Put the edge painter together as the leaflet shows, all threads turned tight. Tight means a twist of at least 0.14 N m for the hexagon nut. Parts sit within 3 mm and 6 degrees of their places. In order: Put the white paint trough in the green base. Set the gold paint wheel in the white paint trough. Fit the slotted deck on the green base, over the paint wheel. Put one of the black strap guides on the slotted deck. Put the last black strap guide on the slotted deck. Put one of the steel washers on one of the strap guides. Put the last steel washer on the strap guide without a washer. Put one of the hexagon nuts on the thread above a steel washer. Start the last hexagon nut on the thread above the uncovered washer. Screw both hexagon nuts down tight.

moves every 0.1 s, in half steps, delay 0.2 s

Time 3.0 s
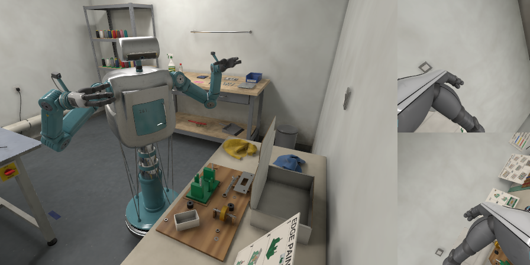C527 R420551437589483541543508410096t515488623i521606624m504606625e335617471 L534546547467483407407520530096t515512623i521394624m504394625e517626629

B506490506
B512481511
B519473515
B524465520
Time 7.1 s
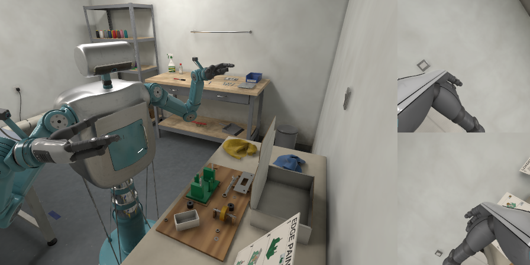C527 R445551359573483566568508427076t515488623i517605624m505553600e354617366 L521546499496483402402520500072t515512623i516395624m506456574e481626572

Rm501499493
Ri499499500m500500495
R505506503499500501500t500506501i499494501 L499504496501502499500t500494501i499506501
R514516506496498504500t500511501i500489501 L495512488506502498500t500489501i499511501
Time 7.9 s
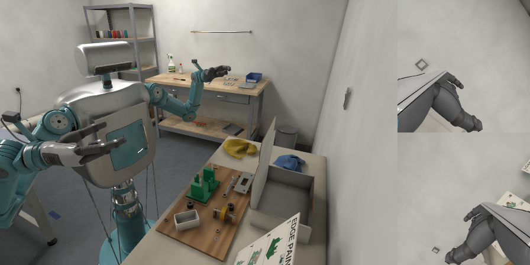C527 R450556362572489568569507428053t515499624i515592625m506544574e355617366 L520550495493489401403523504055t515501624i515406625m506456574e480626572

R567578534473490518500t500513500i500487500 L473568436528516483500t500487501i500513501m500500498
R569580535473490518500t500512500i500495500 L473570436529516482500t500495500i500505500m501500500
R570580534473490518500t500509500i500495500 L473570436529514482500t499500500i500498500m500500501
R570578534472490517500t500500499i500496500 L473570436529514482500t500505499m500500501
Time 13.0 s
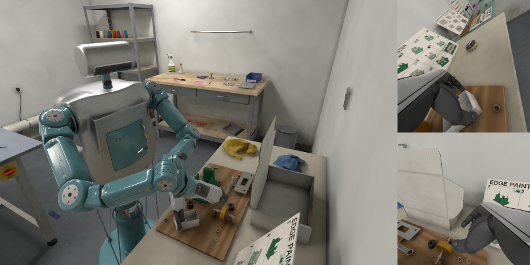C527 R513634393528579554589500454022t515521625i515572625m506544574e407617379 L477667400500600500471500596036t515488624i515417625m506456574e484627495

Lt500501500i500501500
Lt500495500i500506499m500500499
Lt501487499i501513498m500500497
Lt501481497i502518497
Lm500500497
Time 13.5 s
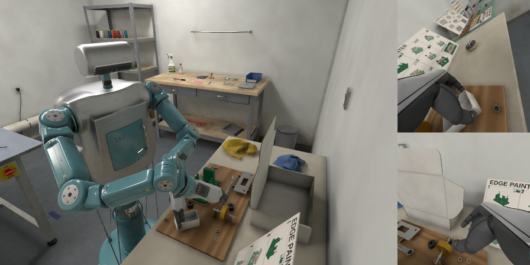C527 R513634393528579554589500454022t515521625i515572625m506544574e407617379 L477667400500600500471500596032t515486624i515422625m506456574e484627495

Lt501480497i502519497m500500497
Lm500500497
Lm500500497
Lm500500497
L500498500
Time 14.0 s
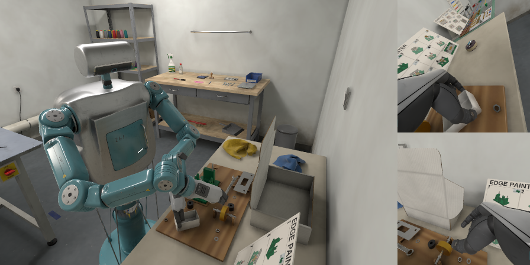C527 R513634393528579554589500454022t515521625i515572625m506544574e407617379 L477667400500600500471500596029t515484624i515423625m506456569e484627495

L500488500m500500497
L500472500
L500444500500498500500
L501420501500494500500m500499498
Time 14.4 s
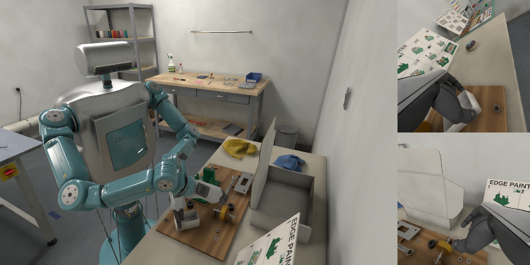C527 R513634393528579554589500454022t515521625i515572625m506544574e407617378 L477666400500600500471500596029t515484624i515423625m506456566e484626495

L506406513500482500500e520466490
L514402528500470500500e523466496
L524406545500466500500
L531414558500464500500
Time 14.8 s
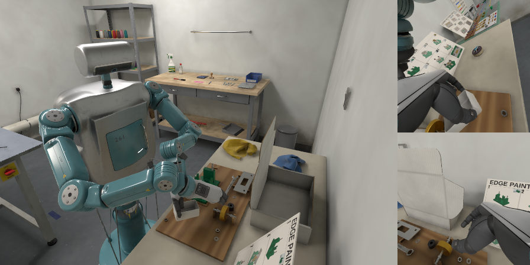C527 R513634393528579555589500454022t515521625i515572625m506544574e407617378 L477651401500600500465500594030t515484624i515423625m506455563e487621493

L537428572501464499500e544458528
L541438582501464499500e557440543
L546452588503464500500e549454552
L547464592501464501500e539468559
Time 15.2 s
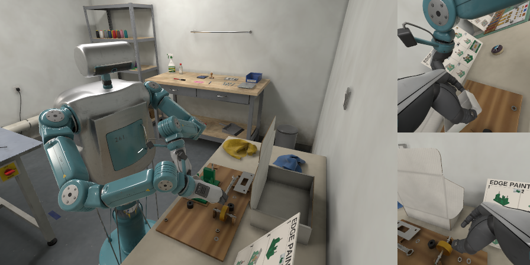C527 R513634393528579555589500454022t515521625i515572625m506544574e407617378 L483633413500600499442501582030t515484624i515423625m506455563e494614496

L546486591501466501500e541464570
L543504585501468499500e539456577
L536524567503472500500e526470565
L524538545501478501500e510496545
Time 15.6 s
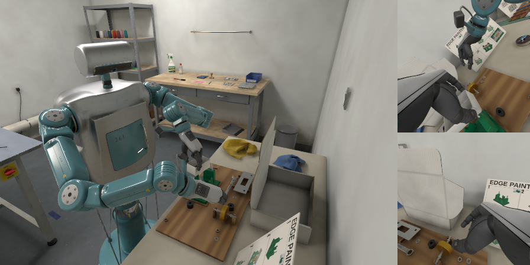C527 R513634393528579555589500454022t515521625i515572625m506544574e407617379 L493625432500600499423501564030t515484624i515423625m506455563e503606509

L513550526501480501500e500518524
L506554513500484500500
L502556506501490499500
L501556501
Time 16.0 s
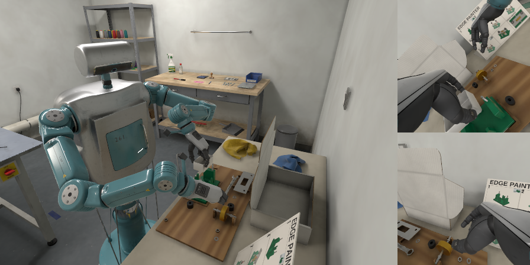C527 R513634394528579555589500454022t515521625i515572625m506544574e407617379 L498633443500600500413500550030t515484624i515423625m506455563e506604519

L500546500
L500532500
L500516500
L500508500
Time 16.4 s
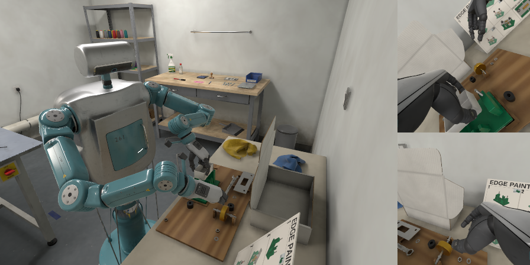C527 R513634393528579554589500454022t515521625i515572625m506544574e407617378 L498644443500600501411500546030t515484624i515423625m506455563e505609521

hold
hold
hold
hold
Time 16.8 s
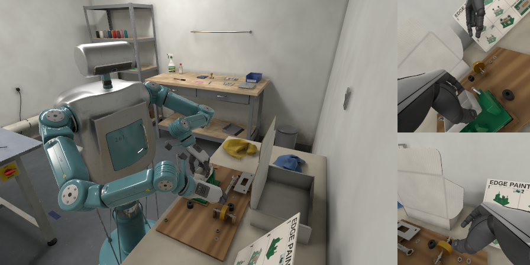C527 R513634393528579554589500454022t515521625i515572625m506544574e407617378 L499646443501600501411500546030t515484624i515423625m506455563e504611521

hold
L497510500
L497522500500502500500
L497538500
L500550500
L500554500e492518509
L500548500e494514508
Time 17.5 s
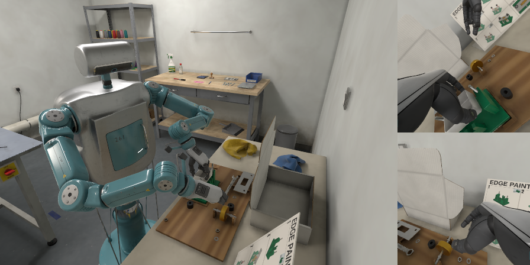C527 R513634393528579554589500454022t515521625i515572625m506544574e407617378 L498651443501600501411500546030t515484624i515423625m506455563e503613522

L499536501
L500524500
L500518500
L500514500
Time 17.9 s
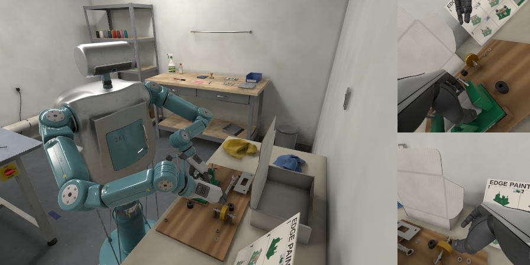C527 R513634393528579554589500454022t515521625i515572625m506544574e407617379 L498661443501600500411500546030t515484624i515423625m506455563e502616524

hold
L500502500
hold
hold
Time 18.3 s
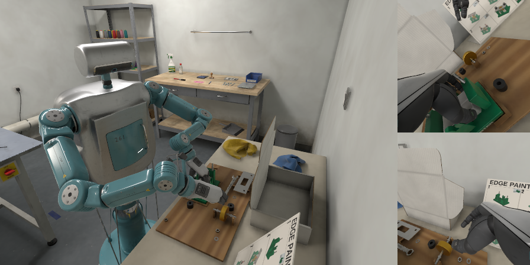C527 R513634393528579554589500454022t515521625i515572625m506544574e407617379 L498664443501600501411500547030t515484624i515423625m506455563e501618524

R505510506 Lt501490499i501510499
R509522513 Lt500501500i500501500
R518544527 Li500499500
R526562536 L500498500t500501500i500498500
R530570543 L500490500499500501500t500502500i500498500
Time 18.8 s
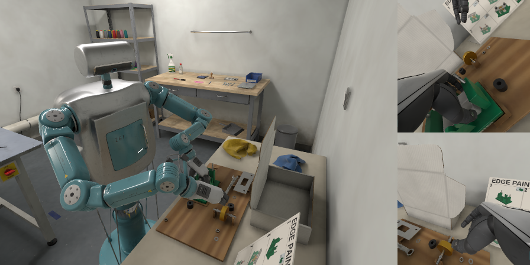C527 R514637395528579555589500455022t515521625i515572625m506544574e408618380 L498664443501600501411500546032t515485625i515422626m506455563e501618524

R529568541 L504478502t500503500i500498500
R521548530 L524462508493500504500t500507500i500494500m500501504
R512528519 L546452515487500506500t500503500i500497500m500502507
R505514509 L568448525481500509500t500506500i500493500m500502508
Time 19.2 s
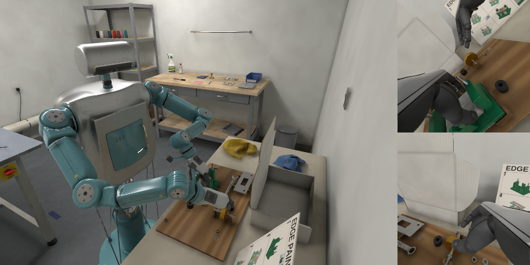C527 R520651404528579555589500455022t515521625i515572625m506544574e412623387 L499661444500600499412500547036t515488625i515419626m506455563e502617525

R503508503 L580452530480500510500t500509500i500491500m500500506
L590458532478500511500m500499504e507462580
L593464532478498511500m500499503e503462572
R500500500 L597470534478498511500
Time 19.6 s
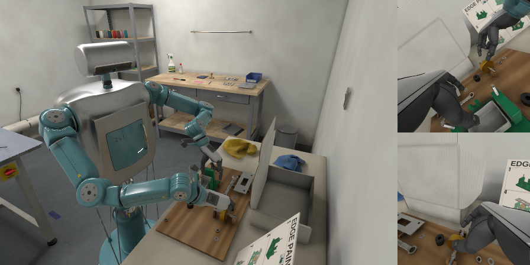C527 R521654406528579555589500454022t515521625i515572625m506544574e413624390 L513650449493599486411500547048t515496625i515409626m506457572e504611538

L597480534478500511500
L597496534478500511500
L594514534478500511500
L586540531480500510500
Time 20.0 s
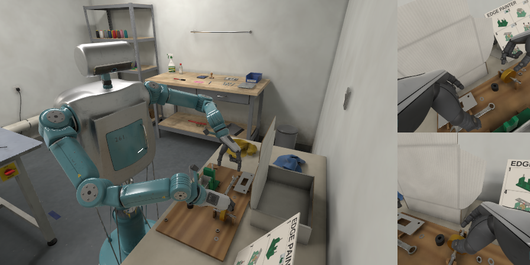C527 R521654406528579555589500454022t515521625i515572625m506544574e413624390 L534644455484594470411500546053t515499625i515407626m506456574e504604552

L572562527478498509500
L548574518480498507500
L528574513483498507500
L512558505488500505500
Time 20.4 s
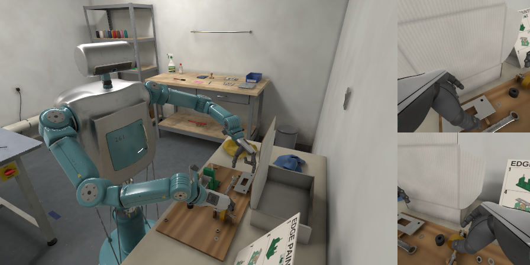C527 R521654406528579554589500454022t515521625i515572625m506544574e413624390 L550654461477587456411500546053t515499625i515407626m506456574e502606555

L504538502493500504500
L500516500
hold
hold
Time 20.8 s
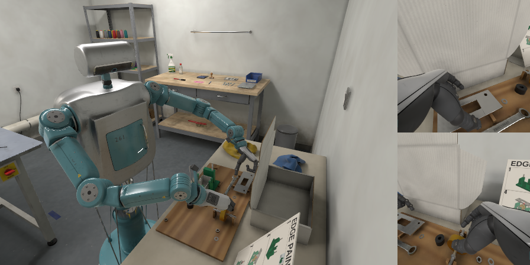C527 R521654406528579554589500454022t515521625i515572625m506544574e413624390 L553664462474582449411500546053t515499625i515407626m506456574e500612554

L500500500
hold
R500508500
R501518501
R501530501
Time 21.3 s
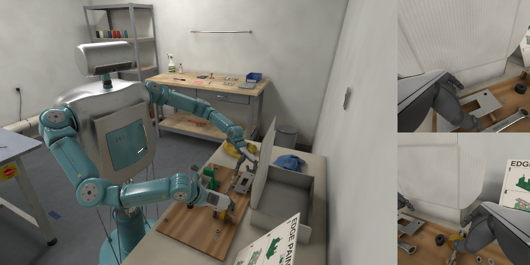C527 R521654406528579554589500454022t515521625i515572625m506544574e413624390 L553664462474582449411500546053t515499625i515407626m506456574e500612554

R500536500
R500532500
R499522501
R499510501
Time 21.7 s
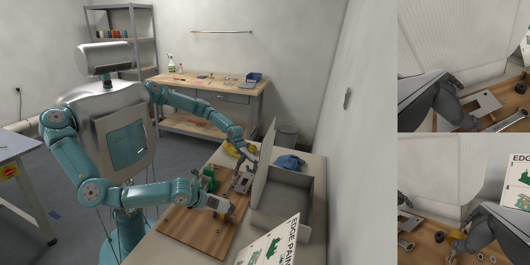C527 R521659406528579555589500454022t515521625i515572625m506544574e413625391 L553664462474582449411500546053t515499625i515407626m506456574e500612554

R500504500
hold
Rt500507500i500495500
hold
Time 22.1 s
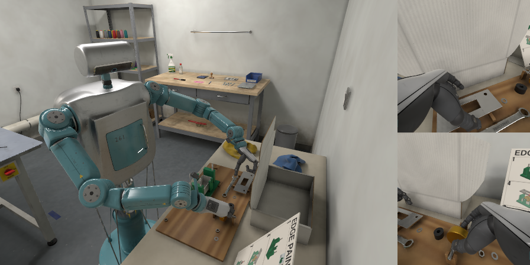C527 R521662406528579554589500454022t515521625i515572625m506544574e413626392 L553664462474582449411500546053t515499625i515407626m506456574e500612554

Rt500506500i500495500
Rt500506500i500495500
Rt500505500i500495500
Rt500505500i500495500
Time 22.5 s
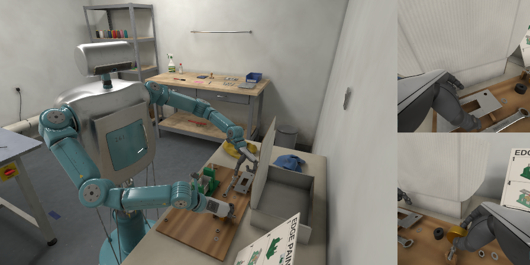C527 R521662406528579554589500454013t515527625i515568625m506544574e413626392 L553664462474582449411500546053t515499625i515407626m506456574e500612554

Rt500501500i500495500
Ri500495500
Rt500500499i501495500
Rt501508498i501495498
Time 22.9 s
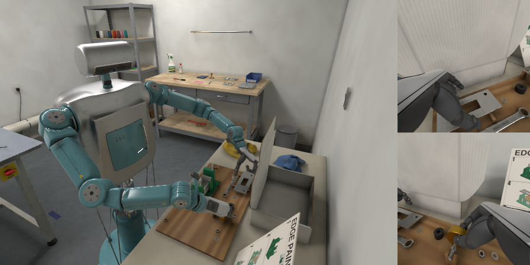C527 R521662406528579555589500454007t515531625i515562626m506544574e413626392 L553664462474582449411500546053t515499625i515407626m506456574e500612554

Rt501517495i502488495m500500497
Rt502524492i503481492
Rt502524491i503480492m500500497
Rm500500497
Rm500500497
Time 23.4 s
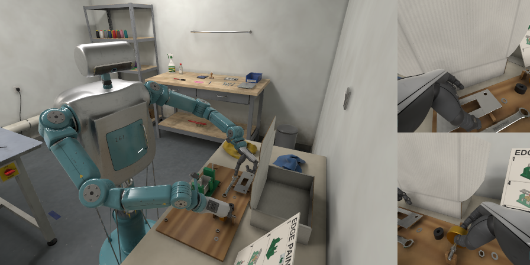C527 R521662406528579554589500454004t515533624i516560625m506544572e413626392 L553664462474582449411500546053t515499625i515407626m506456574e500612554

Rm500500497
Rm500500497
R500496500
R500490500t503522492m500500497
R500480503
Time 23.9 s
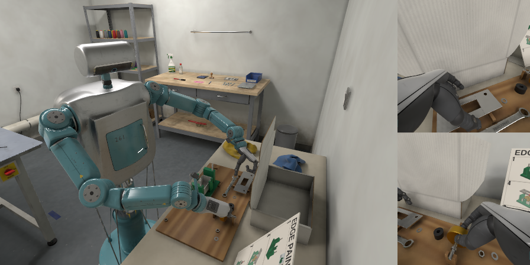C527 R521662406528579554589500454004t515533624i515560625m506544568e413626392 L553664462474582449411500546053t515499625i515407626m506456574e500612554

R497464508501500499500i504479491m500500497 L500500500
R492454518
R484444530
R479438546m500501499e490498485
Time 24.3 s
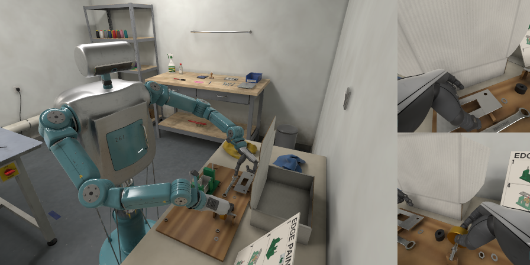C527 R521659407528579555589500454004t515533624i516560625m506544565e413626391 L553664461474582449411500546053t515499625i515407626m506456574e500612554

R472432559
R468432569
R464434574
R464440583
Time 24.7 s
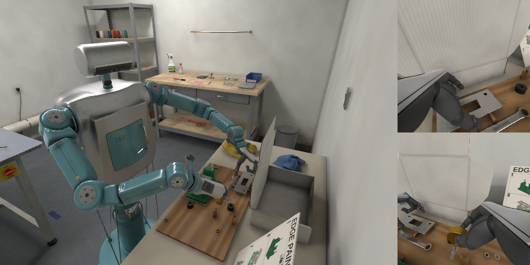C527 R517646416528579555589500454004t514533624i516560625m507545563e411626389 L553665461474582449411500546053t515499625i515407626m506456574e500612554

R461448588
R459470590
R459500587
R466530570
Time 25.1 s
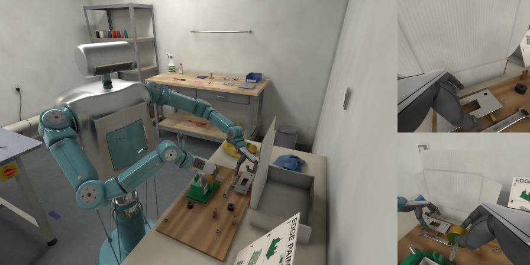C527 R509634433529579555589500454004t514533624i516560625m507545563e412627391 L553664461474582449411500546053t515499625i515407626m506456574e500612554

R479550546e483528520
R490556525e481522512
R495550510
R496536504
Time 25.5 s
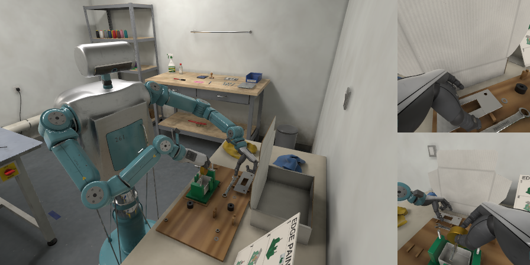C527 R502639448528579555589500454004t514533624i516560625m507545563e410633397 L553664462474582449411500546053t515499625i515407626m506456574e500612554

R499520501
R500510500t505522492
hold
R499500499
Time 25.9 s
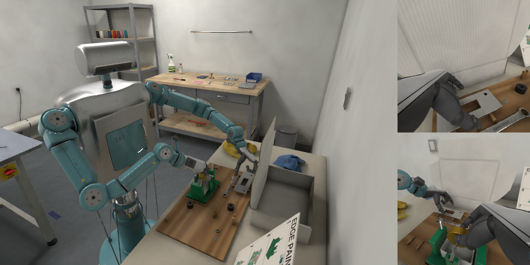C527 R501648449528579555589500454004t514533624i516560625m507545563e407636398 L553664461474582449411500546053t515499625i515407626m506456574e500612554

hold
R500498500
R500498500
hold
